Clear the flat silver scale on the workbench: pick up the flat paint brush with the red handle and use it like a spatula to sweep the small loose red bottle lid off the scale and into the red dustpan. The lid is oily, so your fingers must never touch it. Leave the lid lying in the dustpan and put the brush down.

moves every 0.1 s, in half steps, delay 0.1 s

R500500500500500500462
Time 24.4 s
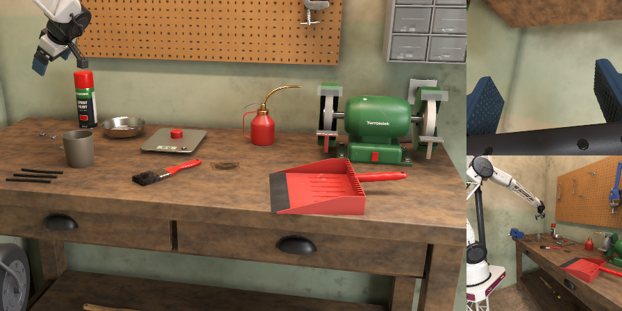C520 R366568625452575546460528413094e390477456

R508494496500498494500
R522484492498496482500
R546490484496492466500
R572510475494486450500
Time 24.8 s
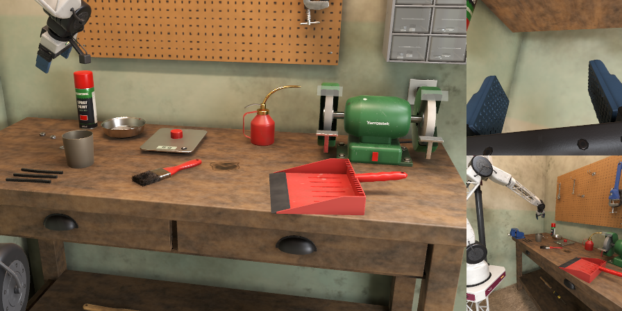C520 R369566624458579544465530411076e390476455

R594530469493480444500
R610544465493476442500
R616554461494472448500
R616560461494472456500
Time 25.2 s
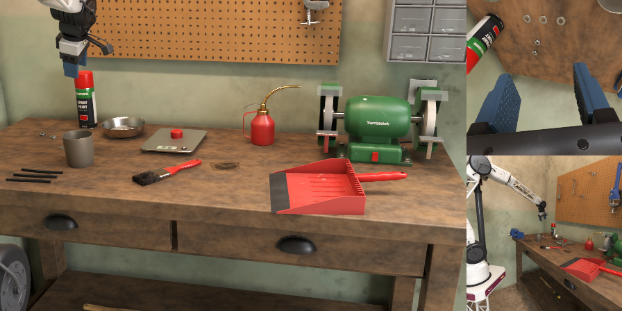C520 R389573617485592536492536407056e391474452

R612562461496472466500
R610562461496470472500
R610564463496470476500
R608568463496470480500
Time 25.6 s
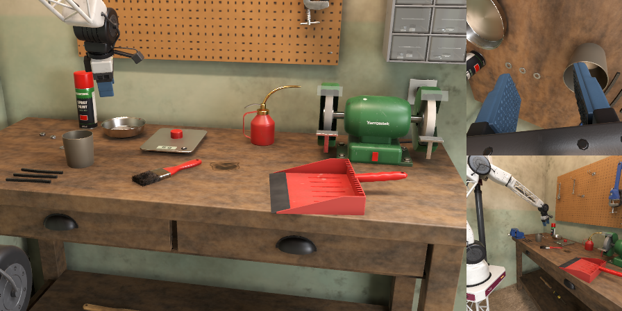C520 R413585610500595532520532407056e393475451

R606568463496470482500
R606570465496470482500
R606574465494470482500e520520520
R604574467492472482500
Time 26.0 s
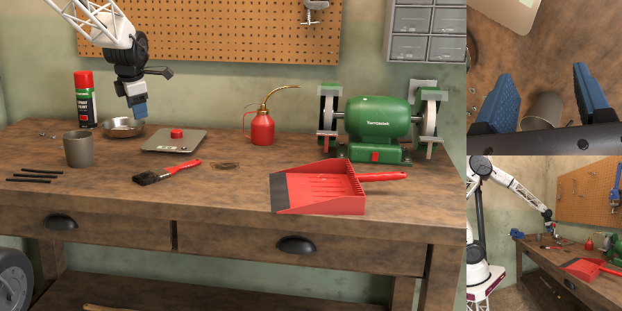C520 R435600602505595530544525414056e396477454

R602574467490472480500
R598576469488472478500
R586574475486474476500
R572570483486480476500
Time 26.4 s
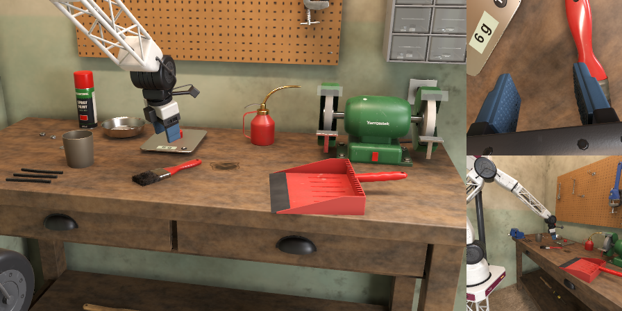C520 R456615596513596525563511423056e401481460

R552562494490486482500
R530556502
R514540504
hold
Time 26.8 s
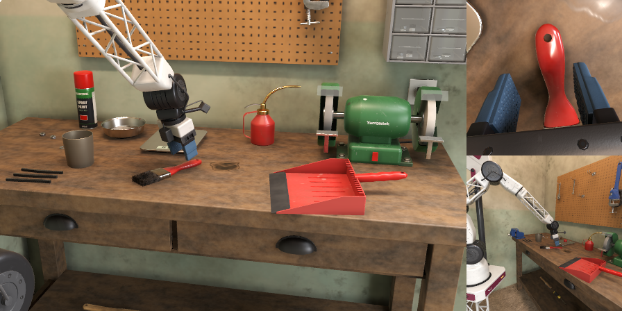C520 R465628595521596520570500429056e406485469

hold
hold
R502504500
R504508500
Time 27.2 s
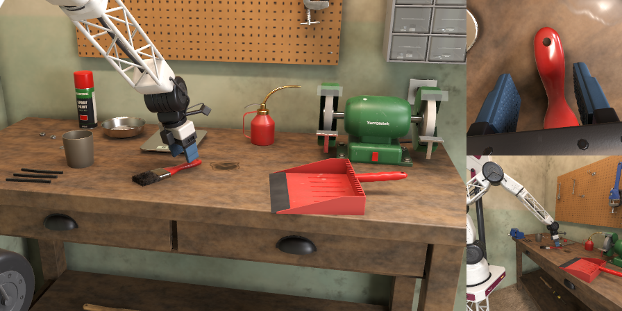C520 R466629595521596521570500429056e407485470

R506510500
R506510500
R506510500
R506510500
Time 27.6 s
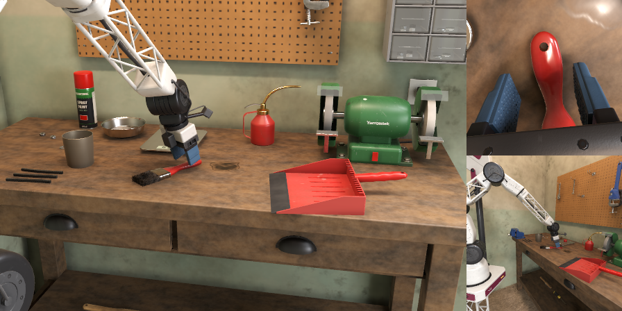C520 R467631595521596521570500429056e408486472

R506510500
R504510500
R504510500
R502510500
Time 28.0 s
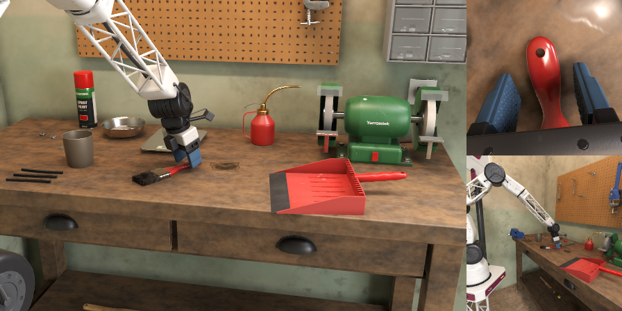C520 R468633595521596521570500429056e409487473

R500510500
R500510500
R500510500
R500510500
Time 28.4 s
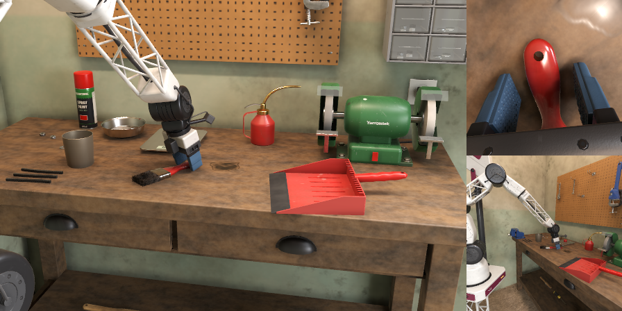C520 R468635595521596521570500429056e409488474

R500510500
R500500500
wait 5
R500500500500500500460
R500500500500500500460
R500500500500500500460
hold
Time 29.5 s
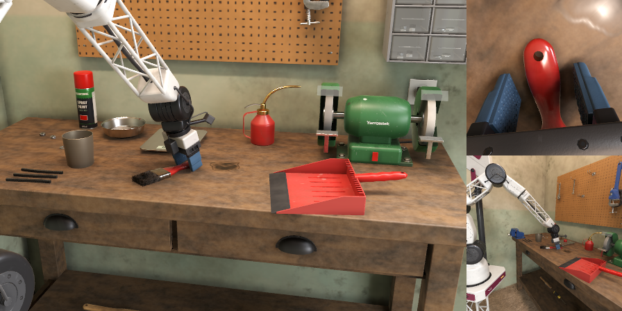C520 R468635595521596521570500429056e409488474

R500500500500500500460
R500500500500500500470
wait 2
R500498500
R500484502500492500500
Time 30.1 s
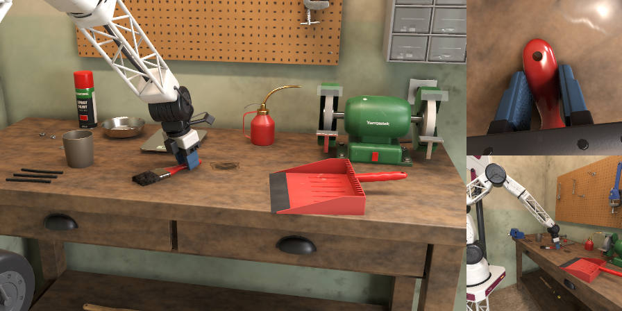C520 R468635595521596520570500429030e409488474

R498472502500482500500
R494474502500466500500
R490484502500452500500
R490488502500446502500
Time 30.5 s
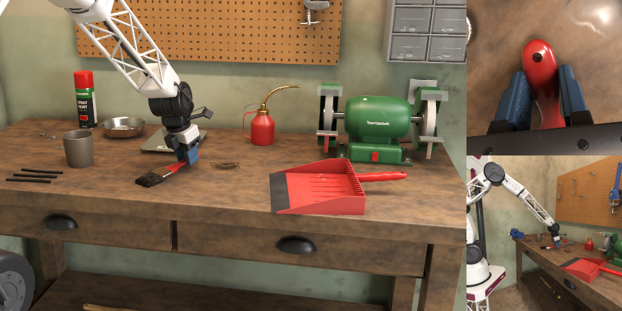C520 R467631595518596523579500439030e409486472

R490492498500444502500
R490494494500442500500
R488494490500440500500
R486494484500440500500
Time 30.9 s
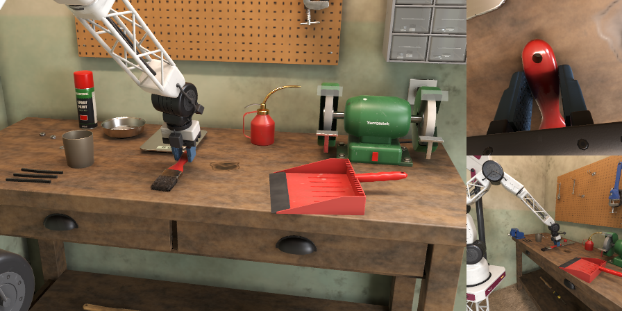C520 R465629595507596529597500475030e409484470

R488496480500442500500
R488498476498442500500
R490498474498442500500
R490496470500442500500
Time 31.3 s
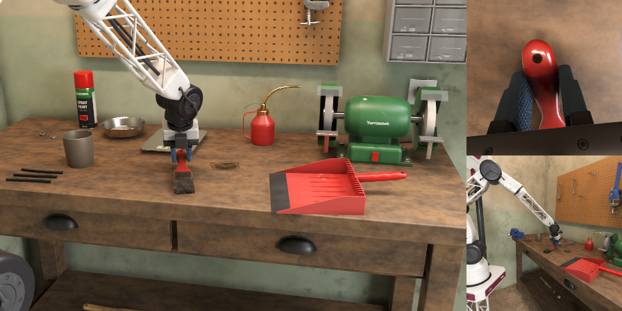C520 R463629591495596529598500518030e409485467

R492498466500440500500
R494500464500440500500e498510484
R496500462500442500500
R498500458500442500500
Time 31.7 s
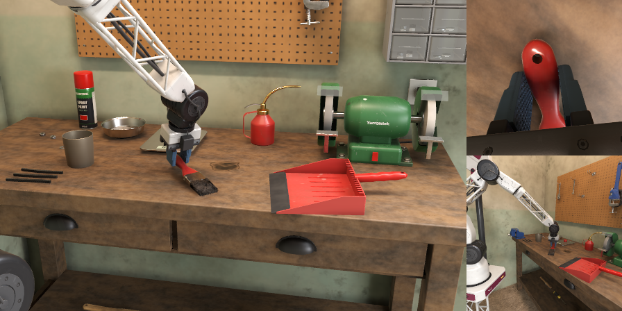C520 R461628584483596524581500558030e408486463

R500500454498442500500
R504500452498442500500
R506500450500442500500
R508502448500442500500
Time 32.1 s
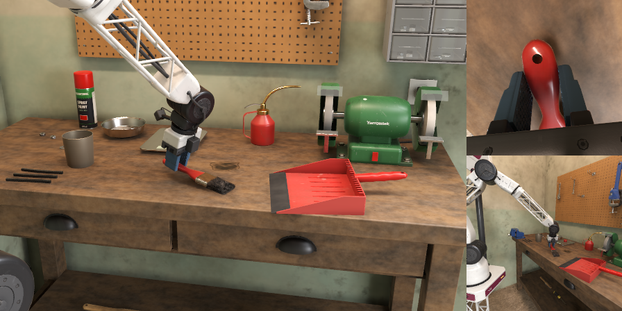C520 R461628574475596515550500587030e408486460

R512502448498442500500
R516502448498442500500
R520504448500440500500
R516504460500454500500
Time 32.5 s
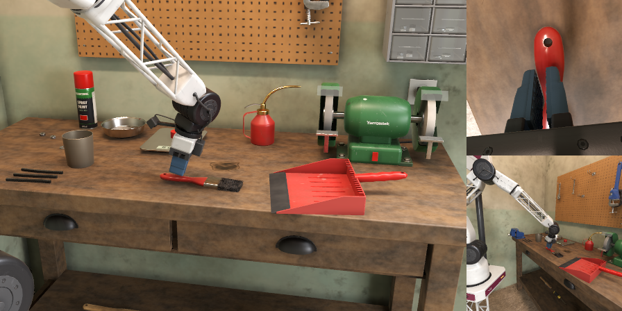C520 R463628563471596503509500600002e408486458

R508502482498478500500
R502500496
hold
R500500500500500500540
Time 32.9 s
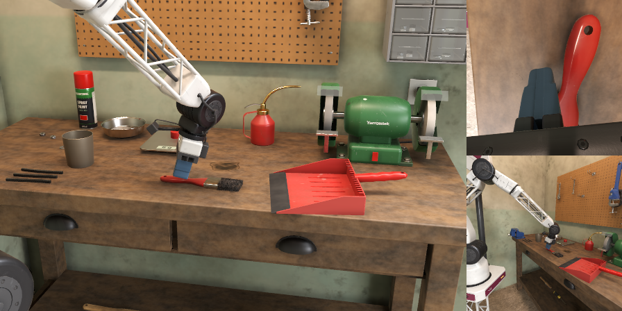C520 R465629558471596497488500599000e409486458

R498500504500504494540
R498500508500508486540
R496500512498512478540
R494500512498514472540
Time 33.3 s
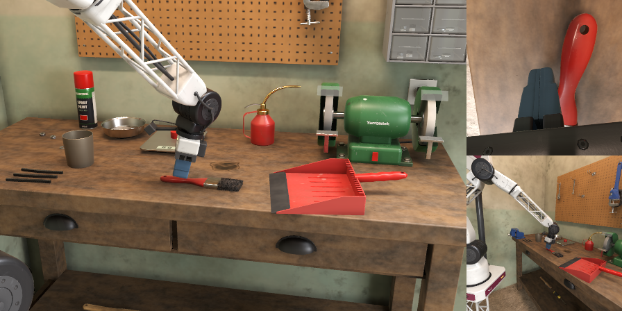C520 R465629559477597497492501600006e408486457

R492500514498514470540
R492500514500514470529
R494500514500516470500
R494500514498516468500
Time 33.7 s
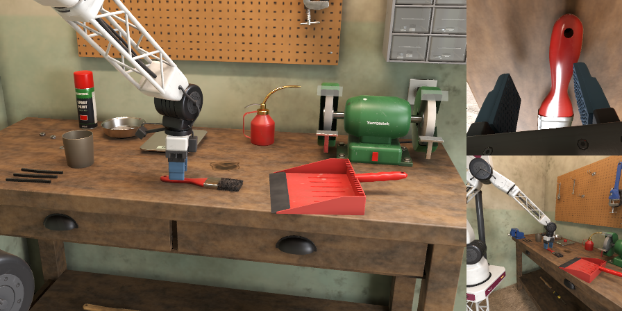C520 R464629562498600497503503600057e404485455

R494500514498516468500
R494498514498514470500
R494498512498514472500
R494498512498514474500
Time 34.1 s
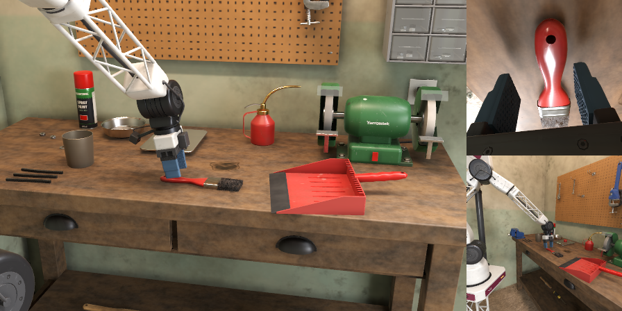C520 R462629565520598495515502599057e401486454

R494498510500512478500
R496498508500508482500
R498498504500504488500
hold
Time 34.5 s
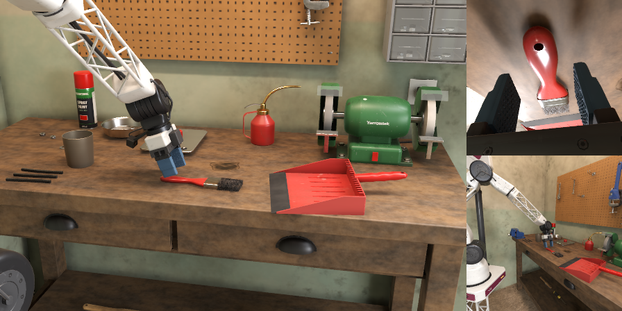C520 R461628567534594492523500597057e400487454

hold
hold
hold
R504516498
R510528498498502500500
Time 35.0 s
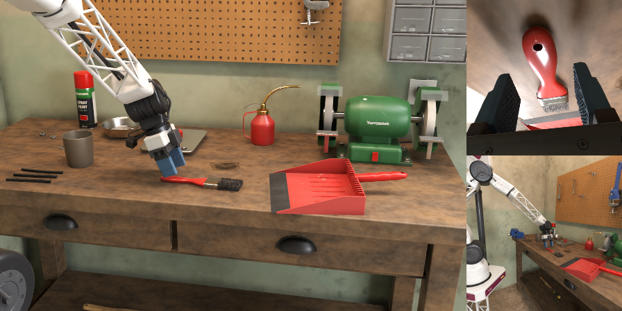C520 R461628567535593492523499597057e399487454

R512532496
R510526496
R504516498
hold
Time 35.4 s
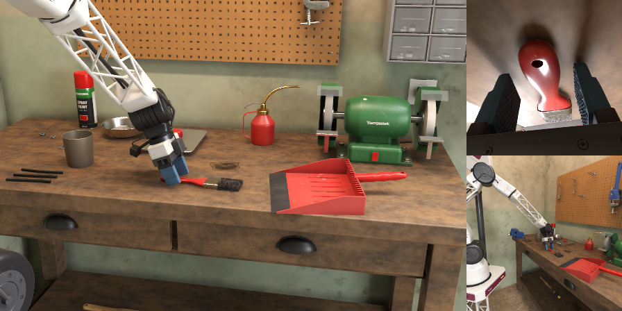C520 R464635566535593491524501597057e401489458

hold
R500500500
R500500500500500502460
R500500500500500502460
R500500500500500500460
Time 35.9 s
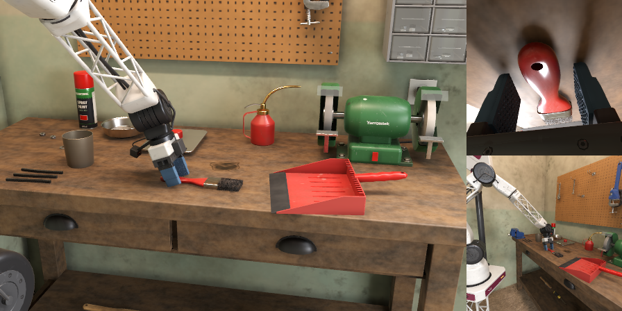C520 R464635566534594491524501597057e401489458

hold
R500500500500500500460
R500500500500500500465
hold
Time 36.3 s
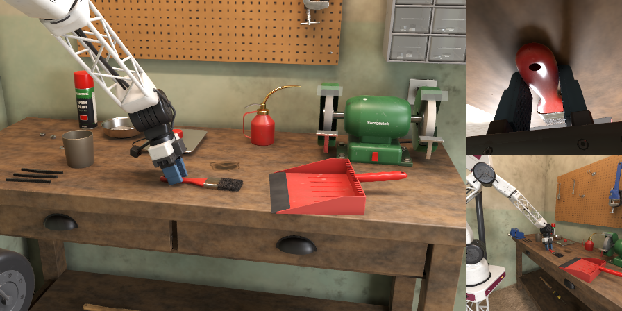C520 R464635566534593491524501597030e401489458

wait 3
R500498500
R502488496500494500500
R504478490500486500500
R506480482500476500500
R508490476500468500500e486496460
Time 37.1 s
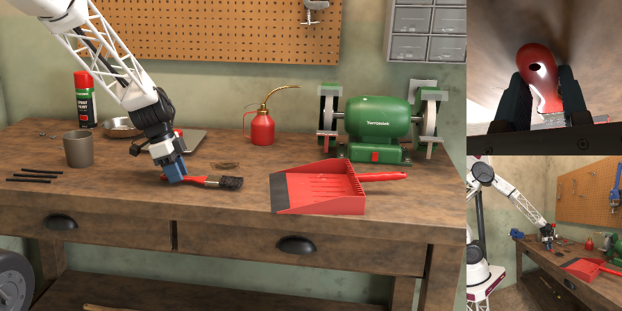C520 R464633565535594493519501598030e401488456

R510496472500464498500
R514496470500464498500
R516496470500464500500
R516498470500462500500
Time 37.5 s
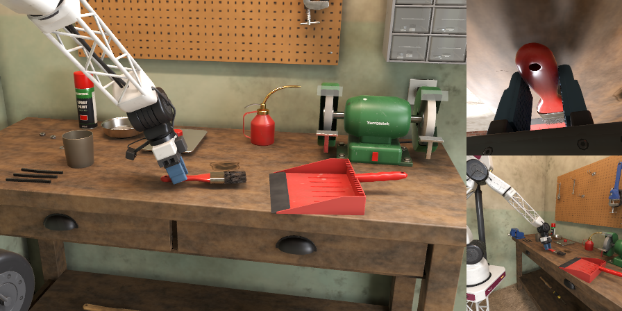C520 R466631560536593502494500600030e398486448

R516498472500462500500
R518498472500464500500
R520502472500464500500
R520502474500466498500
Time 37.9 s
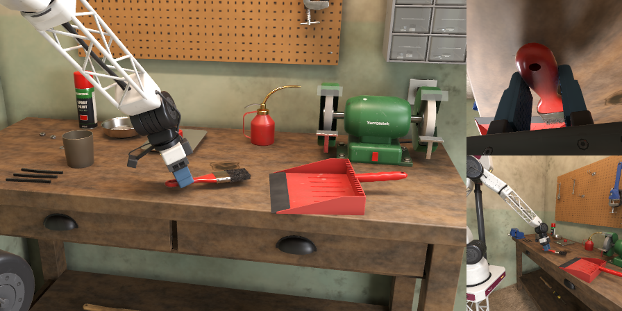C520 R470631554534593511467500594030e396484442

R518502480500470498500
R514504484500474500500
R508514490500484500500
R504522494500494500500e506508506
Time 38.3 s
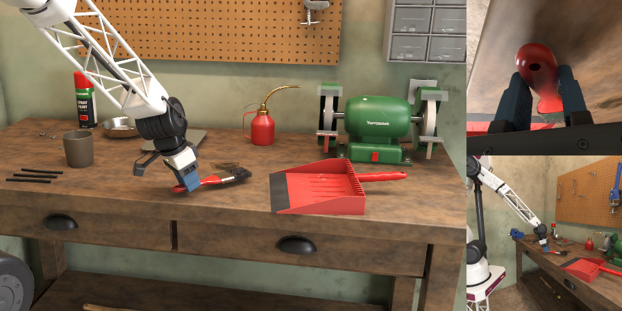C520 R473631549531593519447501585030e396481440

R502516498
hold
hold
hold
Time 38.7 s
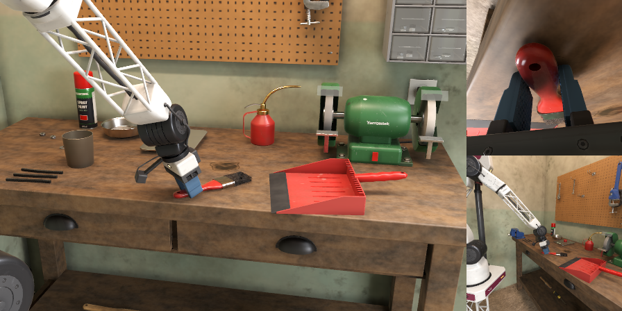C520 R474635548530593519444501583030e397482441

R500500500500498500530
hold
hold
hold
hold
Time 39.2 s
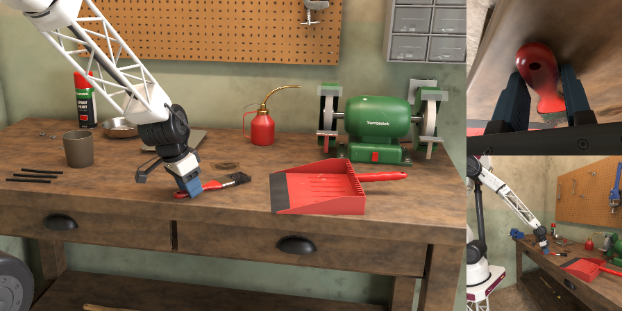C520 R474635548530593520444501583041e397482442

hold
R496486498
R488458492
R504438490502504504500
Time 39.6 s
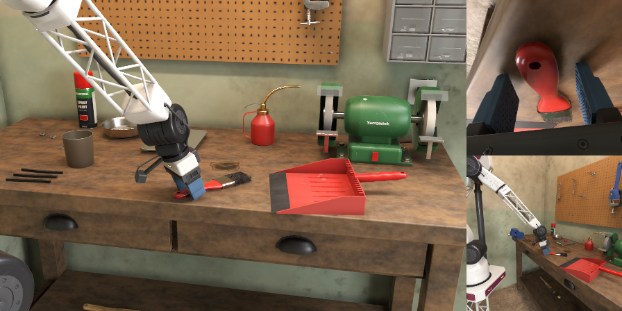C520 R474634548530593520444501583060e397482441

R542434492504512508500
R576444493504516510500
R596456499504516510500
R606464503504516510500
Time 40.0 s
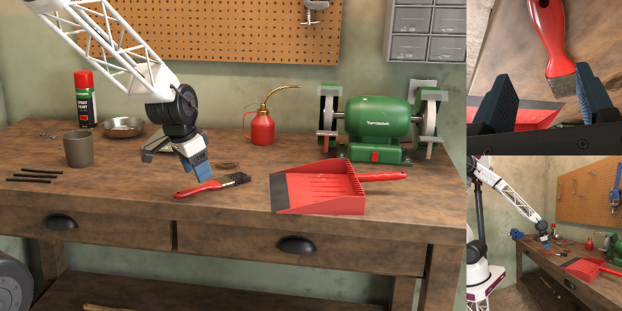C520 R481621547527594520449496586060e395478437

R608472503504518508500e540504536
R610474505504518504500
R610478505504516502500
R610480505504516502500
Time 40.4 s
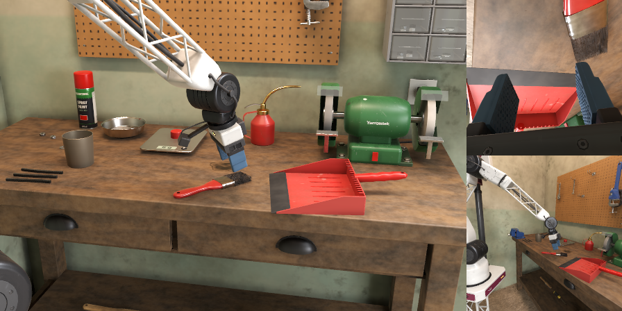C520 R503614547524595520461491592060e403478444

R610482505504516500500
R612484505502516500500
R612486505500516498500
R612486505500518496500
